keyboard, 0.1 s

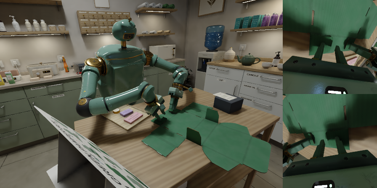R 92 413 658, 41 87 28, -62 48 -62, 35. L 177 411 744, -28 87 -41, -62 -49 -61, 35. Camera 444, -2 38 92, 100 5 0

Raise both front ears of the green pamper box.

R> a4 r18 s4 j1 z9 L> d4 r18 w3 z9
